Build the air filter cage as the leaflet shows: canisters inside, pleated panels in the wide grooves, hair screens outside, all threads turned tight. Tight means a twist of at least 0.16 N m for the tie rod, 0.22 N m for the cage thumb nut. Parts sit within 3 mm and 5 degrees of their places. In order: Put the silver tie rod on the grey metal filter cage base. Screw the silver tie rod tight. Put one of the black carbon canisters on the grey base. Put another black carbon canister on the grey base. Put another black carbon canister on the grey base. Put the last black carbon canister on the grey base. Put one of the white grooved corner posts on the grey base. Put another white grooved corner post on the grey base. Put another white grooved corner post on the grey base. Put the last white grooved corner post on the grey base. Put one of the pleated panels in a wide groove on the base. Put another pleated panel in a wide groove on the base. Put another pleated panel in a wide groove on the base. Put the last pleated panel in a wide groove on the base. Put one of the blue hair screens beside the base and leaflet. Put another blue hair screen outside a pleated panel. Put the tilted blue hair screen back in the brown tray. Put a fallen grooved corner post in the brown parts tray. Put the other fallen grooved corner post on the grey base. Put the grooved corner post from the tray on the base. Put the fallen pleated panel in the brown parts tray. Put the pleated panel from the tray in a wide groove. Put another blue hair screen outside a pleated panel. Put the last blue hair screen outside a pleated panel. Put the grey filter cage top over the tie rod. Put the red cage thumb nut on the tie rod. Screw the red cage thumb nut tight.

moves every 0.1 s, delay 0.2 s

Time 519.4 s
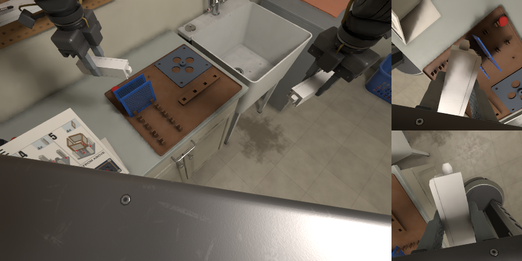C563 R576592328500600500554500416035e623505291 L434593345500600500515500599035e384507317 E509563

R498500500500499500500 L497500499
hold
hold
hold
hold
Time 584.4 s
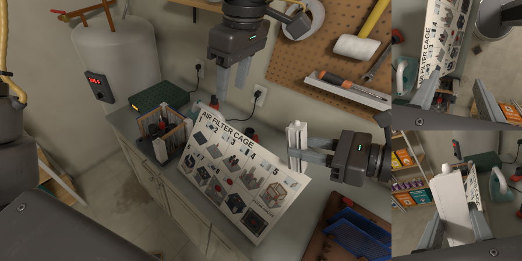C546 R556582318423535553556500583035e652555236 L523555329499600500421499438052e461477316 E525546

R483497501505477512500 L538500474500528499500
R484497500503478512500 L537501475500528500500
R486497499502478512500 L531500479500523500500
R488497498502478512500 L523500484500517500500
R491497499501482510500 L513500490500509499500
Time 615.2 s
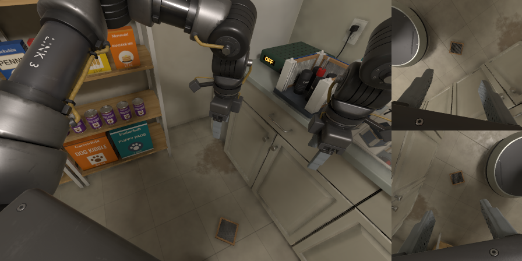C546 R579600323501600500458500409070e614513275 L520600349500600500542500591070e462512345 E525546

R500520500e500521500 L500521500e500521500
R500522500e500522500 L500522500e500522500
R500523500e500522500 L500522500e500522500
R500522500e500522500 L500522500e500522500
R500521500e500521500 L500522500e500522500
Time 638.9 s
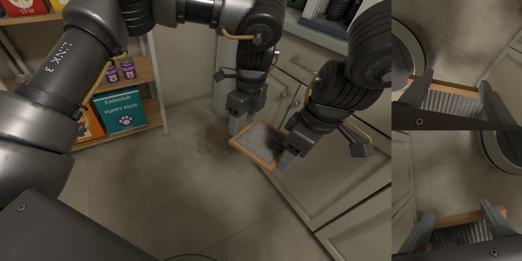C546 R559595317496600504426500433069e612521281 L534595344504600495574501567070e471514343 E525546

R497478502e500480500 L503478497e499480501
R497479502e501480500 L503479497e499480501
R497478502e500479500 L503479497e499480501
R497478502e500479500 L503478497e499480501
R497478502e500479500 L502478497e499480501
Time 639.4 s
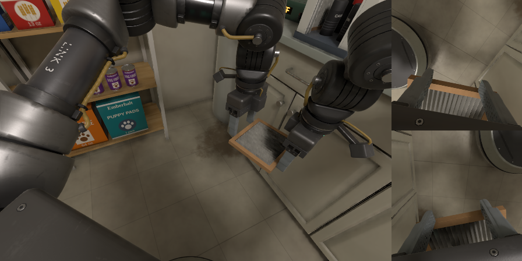C546 R559595317496600504426500433069e612520281 L534595344504600495574501567070e471514343 E525546

R497479503e500480500 L502479497e499480501
R497480503e500481501 L503481497e499481501
R497482502e501483501 L503483497e500482502
R497486502e501486501 L503486497e500485502
R497490502e501490501 L503490497e500490501
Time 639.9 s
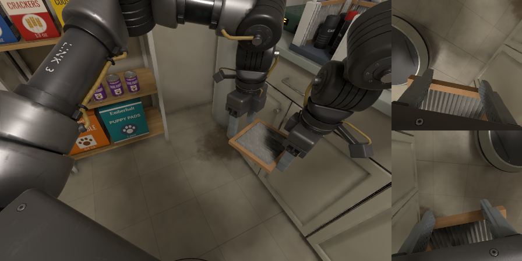C546 R559596317497600504426500433069e612521281 L534595344504600495574501567070e471514343 E525546

R497494503 L503494497
R497496503
hold
hold
hold
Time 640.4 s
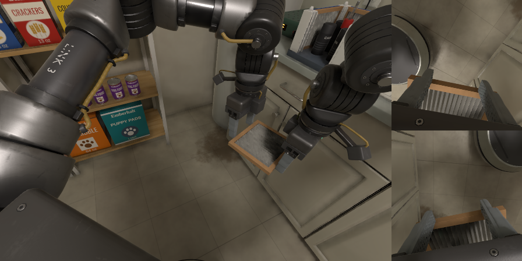C546 R559596317496600504426500433069e612522281 L534596344503600495574501567070e472515344 E525546

hold
R497497503 L503497497
R497494503e500495500 L503494497e499495501
R497490502e500491500 L503490497e499491501
R497486502e501487500 L503487497e499488501
R497483502e500485500 L503484497e499486501
R497480503e500481500 L503481497e499482501
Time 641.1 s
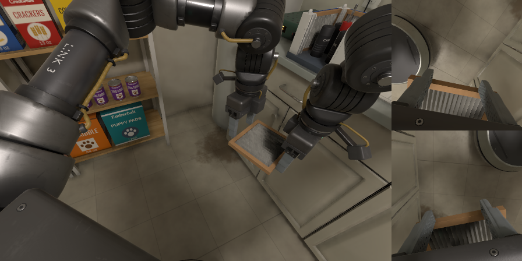C546 R559596317496600504426500433069e612522281 L534596344504600495574501567070e472515344 E525546

R497477503e500479500 L503477497e499479501
R497474503e500477500 L503474497e499477500
R497471502e500475499 L503472497e499475499
R497471502e500474499 L503472497e499475499
R497473502e500476499 L503474497e499477500
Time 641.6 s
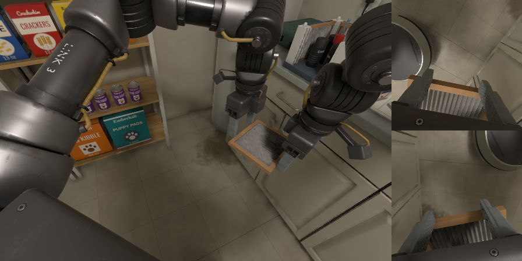C546 R559595317497600504426500433069e612521281 L534595344504600495574501567070e471514343 E525546

R497478503e500479500 L503478497e499480501
R497480503e500480500 L503480497e499481501
R497479503e500480500 L503479497e499480501
R497477502e500479500 L503477497e499479500
R497477502e500479500 L503477497e499479501
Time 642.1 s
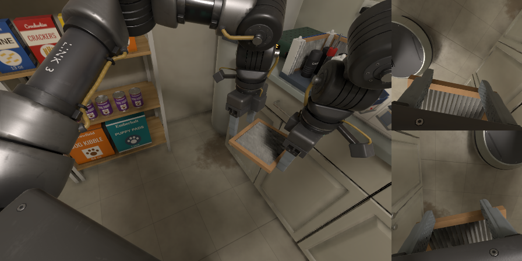C546 R559595317497600504426500433069e612520281 L534595344504600495574501567070e471514343 E525546

R497477502e500478500 L503477497e499479501
R497478502e501479500 L503478497e499479501
R497476502e500479500 L503477497e499479501
R497477502e500479500 L502478497e499479501
R497478502e500479500 L502478497e499479501
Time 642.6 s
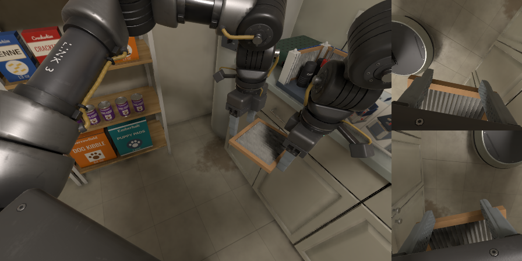C546 R559595317497600504426500433069e612521281 L534594344504600495574501567070e471514343 E525546

R497479502e500480500 L503479497e499480501
R497478502e500480500 L503479497e500480501
R497478502e500479500 L503479497e500480501
R497477502e500478500 L503477497e499478501
R497475503e500476500 L503475497e499477500
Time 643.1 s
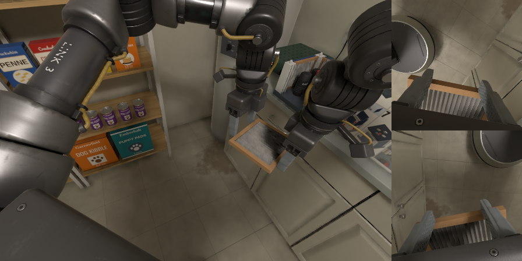C546 R559595317496600504426500433069e612521281 L534595344504600495574501567070e471514343 E525546

R497475503e500478500 L502476497e499478500
R497477502e500479500 L502478497e499480501
R497479502e501480500 L503479497e499480501
R497479502e501480500 L503479497e500480501
R497477502e500479500 L503478497e499479500
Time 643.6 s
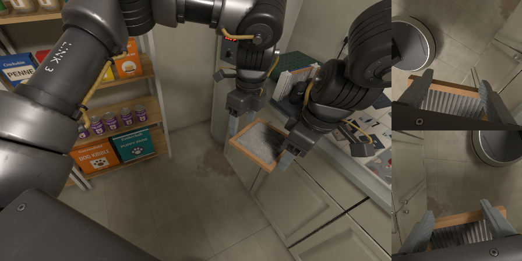C546 R559595317497600504426500433069e612520281 L534594344504600495574501567070e471514343 E525546

R497477502e500479500 L503478497e499480500
R497478502e500480500 L503479497e499480501
R497478502e500480500 L502478497e499480501
R497479502e500480500 L503479497e499480501
R497479502e500480500 L503479497e499480501
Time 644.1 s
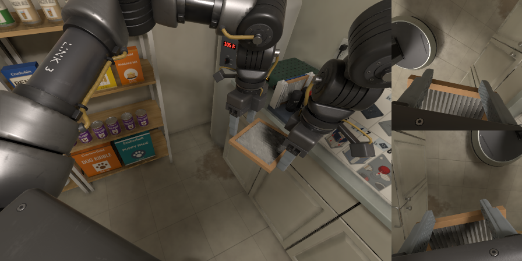C546 R559594317497600504426500433069e612520281 L534594344504600495574501567070e471514343 E525546

R497479502e500480500 L503479497e499480501
R497478502e500480500 L502479497e499480501
R497477502e500479500 L502478497e499480501
R497477502e500479500 L503478497e499479501
R497478502e500479500 L503478497e500479501
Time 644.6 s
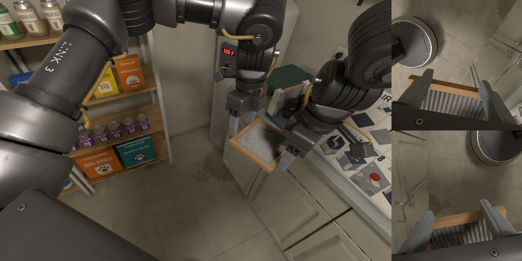C546 R559595317496600504426500433069e612520281 L534594344504600495574501567070e471514343 E525546

R497478502e500479500 L503477497e500479501
R497477502e500479500 L503477497e499479501
R497478502e500479500 L503478497e499479501
R497479502e500480501 L502480497e499480501
R497482503e501482501 L502483497e500482502
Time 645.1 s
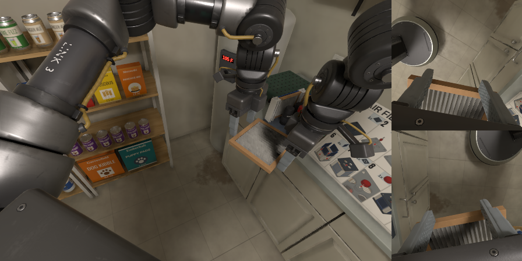C546 R559595317497600504426500433069e612521281 L534595344504600495574501567070e471514343 E525546

R497486503e501485501 L503486497e500485502
R497489503e500489501 L503489497e500490501
R497493502e500494500 L503493497e499494501
R497495502
hold
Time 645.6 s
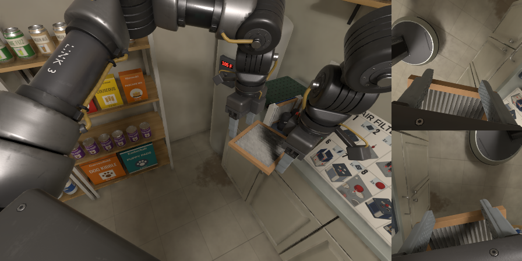C546 R559597317497600504426500433069e612522281 L534596344503600495574501567070e472515344 E525546

hold
hold
B501500499
B503500494
B506500486
B510500478
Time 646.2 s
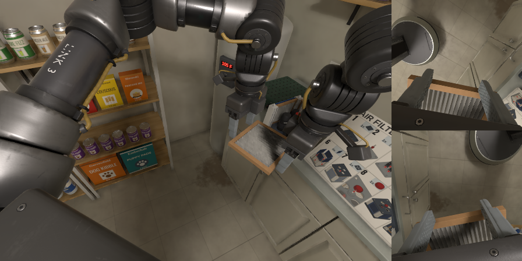C546 R559596317496600504426500433069e613522281 L534596344504600495574501567070e472515344 E525546

R500500503 B513500471
L506500498 B516499463
B520499456
B523499451
B525499446
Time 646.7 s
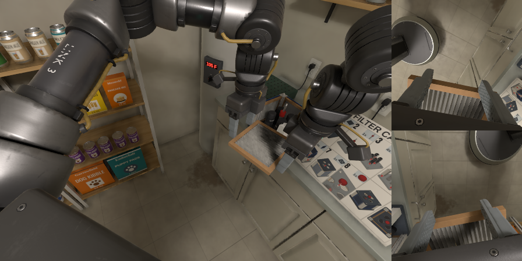C546 R560597317497600504426500433069e614522280 L535596344504600495574501567070e475515345 E525546

L504499497 B528498438
R499499502 B530498433
B532498430
B534498426
B536497422
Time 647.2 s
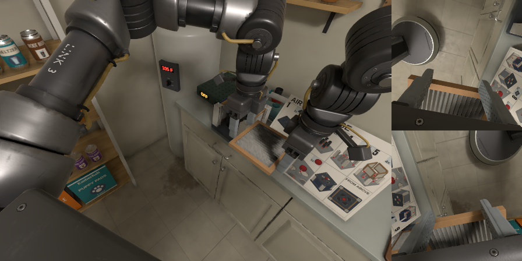C546 R560597316497600504426500433069e615522279 L535596344504600495574501567070e477515346 E525546

B537497419
B537497419
B537497419
B537497419
B537497419
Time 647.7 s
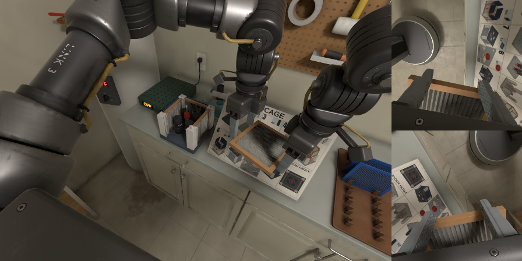C546 R560597316496600504426500433069e616522279 L535596344504600495574501567070e477515346 E525546

R497498501 B537497419
B536497423
B535497424
B533497428
B531498434
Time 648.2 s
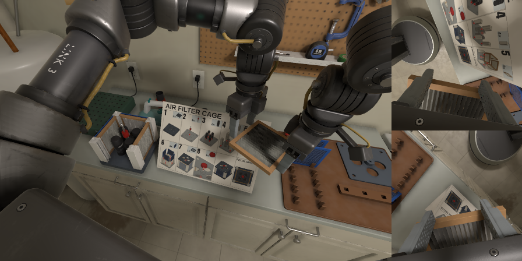C546 R560597316496600504426500433069e615522279 L535596344504600495574501567070e477515346 E525546

B529498439
R495498501 B526498442
B523498447
B521498454
B519499461
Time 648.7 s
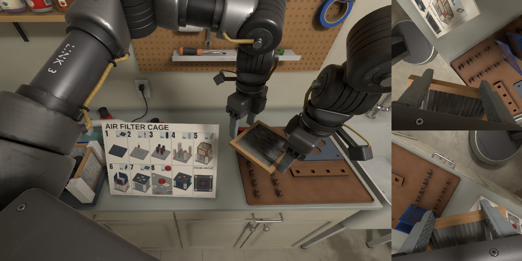C546 R560597316496600504426500433069e614522279 L535596344503600495574501567070e475515345 E525546

L502499497 B515499468
B511499473
R495498502 B508499481
R495498501 B505499489
R495498502 L501499497
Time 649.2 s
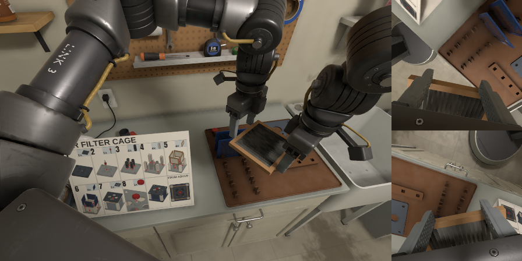C546 R560597316496600504426500433069e613522280 L535597344503600495574501567070e472515344 E525546

hold
L501499497
hold
hold
R501500500500500500500 L501500500500500500500 B500500500
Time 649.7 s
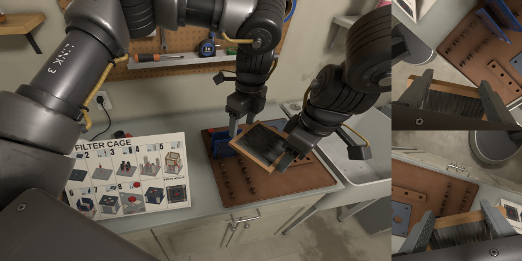C546 R560596317496600504426500433069e613522281 L535596344504600495574501567070e472515344 E525546

R500502501 L501502499
R498505502 L501505499
R498510503 L501510500
R499515504 L501516501
R499522505 L502523501
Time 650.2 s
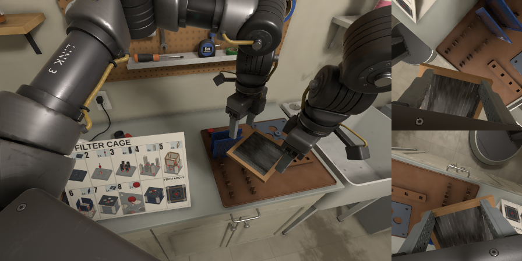C546 R559598317497600504426500433070e612523282 L535598344503600495574501567070e472516344 E525546

R499528506 L503528501
R498533506 L503532501
R498535506 L503534501
R498536506 L503536501
R498535506 L503536501
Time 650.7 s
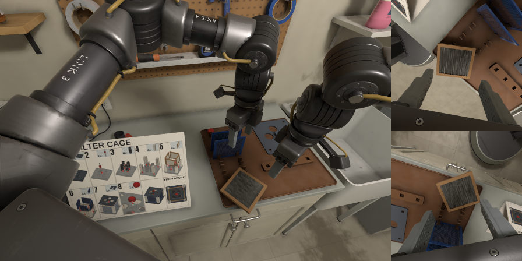C546 R558611320496600504426500433070e611533286 L536611345503600495574501567070e475526347 E525546

R498535505 L503536500
R498536505 L503536500
R498536505 L503536500
R498536505 L503535498
R497536504 L502535498
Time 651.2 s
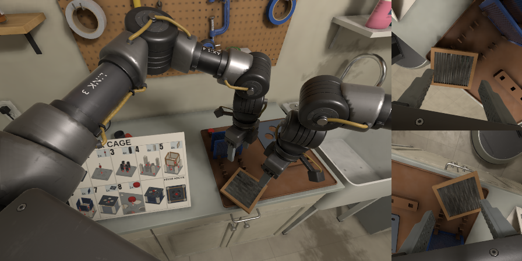C546 R557630323497600504426500433070e608547289 L538630345503600495574501567070e479539348 E525546

R497536503 L502536497
R497536503 L503536497
R498535503 L503536497
R497534502 L503534497
R497531502 L502530496
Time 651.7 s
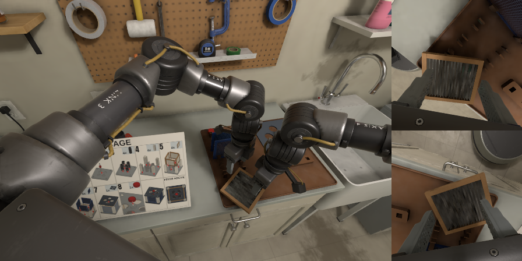C546 R556649325496600504426500433070e605560291 L539648344503600495574501567070e483553348 E525546

R497525503 L502525496
R497520503 L502520496
R497514503 L503514496
R497508503 L503509497
R496505503 L503505497
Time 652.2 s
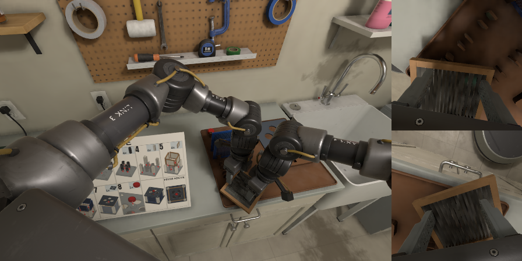C546 R555662326497600504426500433070e602569291 L540662342503600495574501567070e485562346 E525546

R497504503 L503504497
R496504504 L504504495
R497504503 L504504496
R498504501 L503504496
R498505501 L503505496
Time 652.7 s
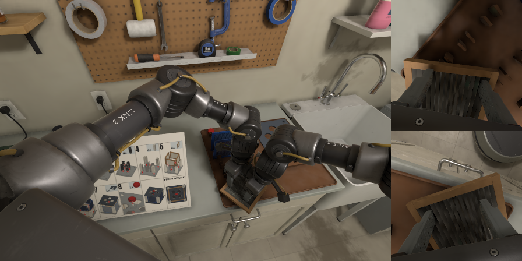C546 R554665327496600505426500433070e601571291 L541665342504600495574501568069e486564345 E525546

hold
R498506501
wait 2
R499502501 L502502497
R499499501 L502498497
R500495500 L501495498
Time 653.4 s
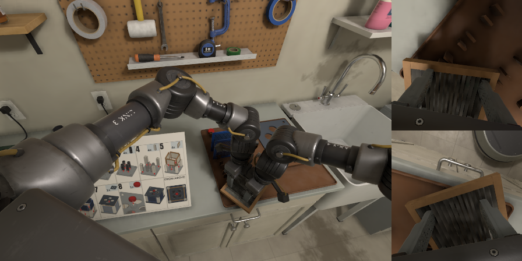C546 R554665328496600505426500433069e602571292 L541665342505600495573500568069e486565346 E525546

R501491498 L500491499
R504486493 L495484504
R509482489 L490478510
R512478486 L486473514
R514476486 L486468515
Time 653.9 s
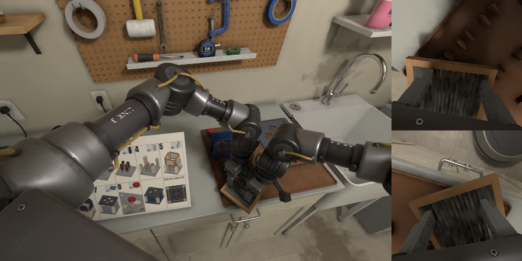C546 R555661326496600505426500433070e604568290 L540660343504600495574501567070e483560347 E525546

R513474492e515473495 L488459513
R511474498499499500474e508468499 L492450509500500501474
R507477503499492500500e502472501 L494443506e491459501
R504482506499484500500 L494438505501500501500e490455499
R502485508500476499500 L494437505e492450495
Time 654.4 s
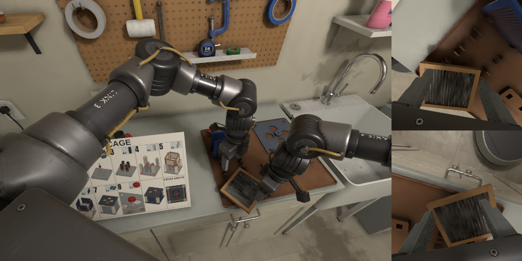C546 R561648322496600504427500432070e610555288 L534640349503600495574501567066e475544350 E525546

R502487508499471499500 L492439505501500501500e490448492
R502485509499468499500 L482441507e482450492
R503485509499467498500 L471447507501500501500e472451491
R502486509500466498500 L456461508e461462495
R501486509500466499500 L446473509500500501500
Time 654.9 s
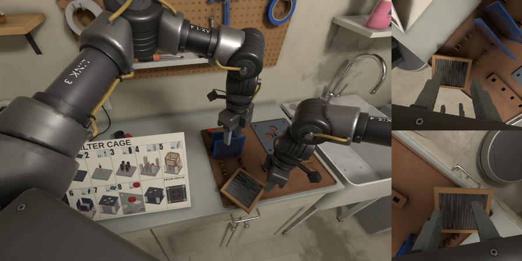C546 R563641326496600501466500406044e607547290 L528609352502600497574500567044e466519347 E525546

R501486509500467499500 L439486509500500502500
R502486510500467499500 L437495509
R503486509501466498500 L436499509501500501500
R503486509501467498500 L437500509501500501500e443499495
R502486508501467499500 L439500507501500502500
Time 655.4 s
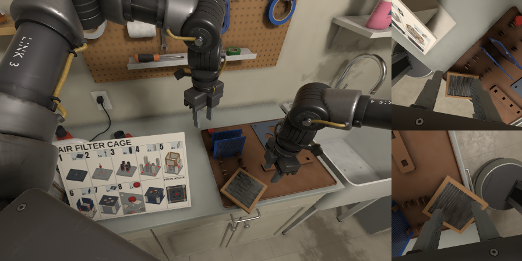C546 R564634331499600499524500403044e603539291 L500599356501600499574500567044e438512347 E525546

R502487508501468499500 L444500506
R502489507501474499500e492484500 L457500505
R502493505500481499500 L471500504501500501500
R501496503500490500500 L486500502
L496500501
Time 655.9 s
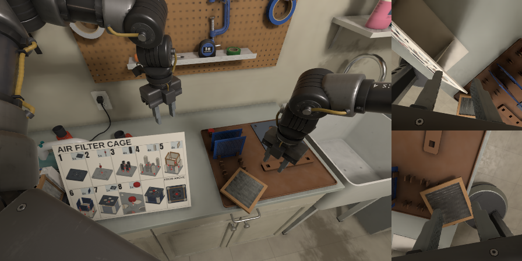C546 R565627335501600501570500429044e600531291 L473599360500600500574500567044e416513343 E525546

L501500500
hold
hold
R499503497504500504487
R500508494508500509500
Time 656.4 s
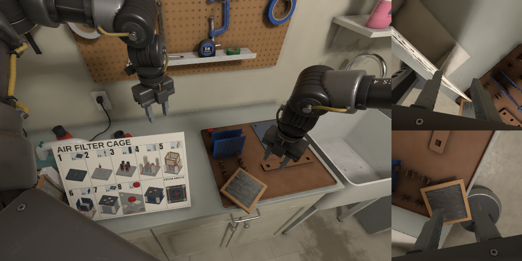C546 R565627335501600501574500433044e599530291 L471599360499600501574501567044e415514343 E525546

R501512491513500515500
R501514489517499519500
R501513487519499522500
R500513487520500523500
R499512487520500523500
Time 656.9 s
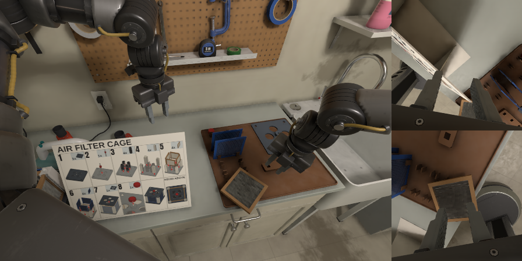C546 R565632332479596520571529436031e624541278 L471599360499600501574501567044e415514343 E525546

R499512487520500523500e545551443
R500511487519500522500
R501511487519500522500
R502510487520500523500
R503510486521500523500
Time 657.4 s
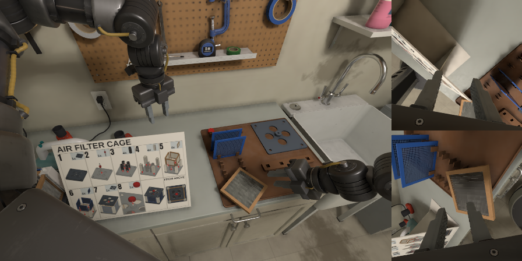C546 R564638325446569548551572454031e645566250 L471599360499600501574501567044e415513343 E525546

R503510486521500522500
R503511487520500522500
R502512489519500521500
R502513490518500519500e483544486
R500516492512500513500
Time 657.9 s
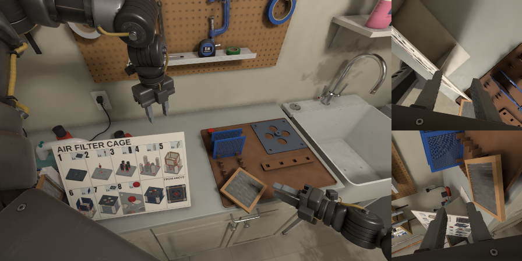C546 R566643319428525565518597483031e645591230 L471599360499600501574500567044e415513343 E525546

R499520494506500507500
R498524498503500503500
R498526500
R497527501
R497528502
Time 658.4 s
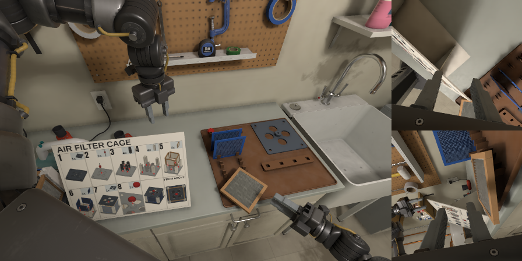C546 R566652316425503567502600498031e638604229 L471599360499600501574500567044e415514343 E525546

R496524504
R495520505
R493513506
R492507506
R494502505
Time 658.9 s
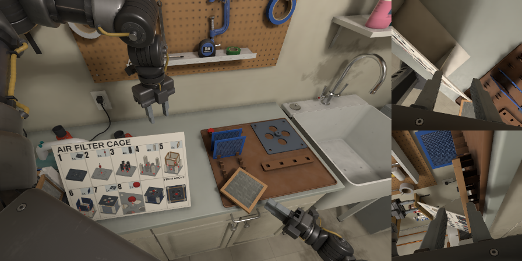C546 R564664318425503566502600498031e631612232 L471599360499600501574501567044e415514343 E525546

R497501502
hold
hold
hold
R499500500
R498500502
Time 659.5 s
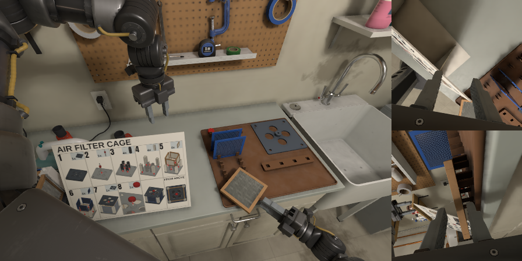C546 R562666319425503567502600498031e630613233 L471599360499600501574501567044e415514343 E525546

R496500504
R496500504
R495500504
R495499504
R495499504
